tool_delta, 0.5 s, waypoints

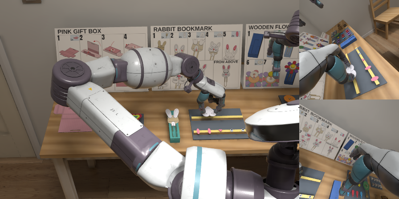R 461 757 1014, 0 100 0, 17 0 99, 119, tips 21 -14 152, 30 130 154, 6 130 155. L 241 971 979, 0 100 0, -100 0 -3, 19, tips 21 -30 154, 23 -83 155, 9 -56 81. Base. Camera 1049, -1 68 73, 100 1 0

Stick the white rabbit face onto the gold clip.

R500500500500500500500 L506613503500501499485t501492499i501507498m500500500 B500500500
